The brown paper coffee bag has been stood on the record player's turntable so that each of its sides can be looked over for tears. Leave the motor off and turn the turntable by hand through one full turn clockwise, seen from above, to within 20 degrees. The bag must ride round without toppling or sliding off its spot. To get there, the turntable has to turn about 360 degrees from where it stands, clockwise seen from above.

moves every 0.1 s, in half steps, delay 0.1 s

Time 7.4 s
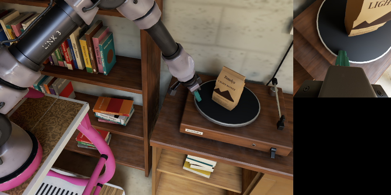C545 R557676425543589517538500408000e475542389

hold
hold
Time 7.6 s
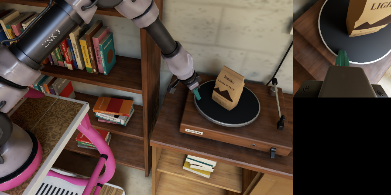C545 R557676427543589517537500407000e473543392

R496498502
R496488499
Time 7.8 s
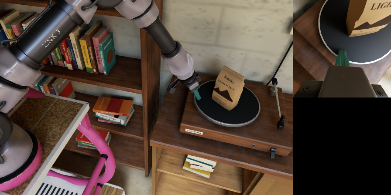C545 R557676427543589517537500407000e473543392

R498476482500494500500
R501468460500488500500
